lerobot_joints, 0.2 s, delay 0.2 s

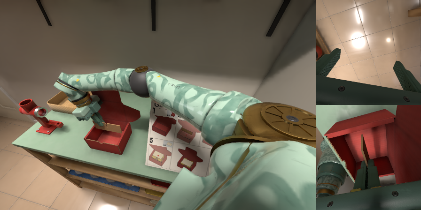R joints 90 12 -94 48 -130 121 -35, 567 -165 133, -25 -13 -96, 49 -87 -1, 2. L joints 19 79 -32 91 102 -84 32, 375 537 40, 0 0 -100, 0 100 0, 110. Torso joints 338. Base. Head -48 42. Camera 122 -62 581, 50 -55 -67, -74 -67 0
{"right_j1.pos": 90.0, "right_j2.pos": 12.5, "right_j3.pos": -94.3, "right_j4.pos": 48.2, "right_j5.pos": -130.2, "right_j6.pos": 120.7, "right_j7.pos": -34.7, "right_grip.pos": 2, "left_j1.pos": 18.7, "left_j2.pos": 78.7, "left_j3.pos": -31.6, "left_j4.pos": 91.3, "left_j5.pos": 102.2, "left_j6.pos": -84.4, "left_j7.pos": 32.0, "left_grip.pos": 100, "t1.pos": 337.7, "forward.pos": 0.0, "left.pos": 0.0, "turn_left.pos": 0.0, "pan.pos": -48.1, "tilt.pos": 42.0}

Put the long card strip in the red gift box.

{"right_j1.pos": 83.3, "right_j2.pos": 9.2, "right_j3.pos": -93.8, "right_j4.pos": 40.6, "right_j5.pos": -130.3, "right_j6.pos": 113.1, "right_j7.pos": -34.2, "right_grip.pos": 0, "left_j1.pos": 18.7, "left_j2.pos": 78.7, "left_j3.pos": -31.6, "left_j4.pos": 91.3, "left_j5.pos": 102.2, "left_j6.pos": -84.4, "left_j7.pos": 32.0, "left_grip.pos": 100, "t1.pos": 337.7, "forward.pos": 0.0, "left.pos": -0.1, "turn_left.pos": 0.0, "pan.pos": -48.0, "tilt.pos": 42.0}
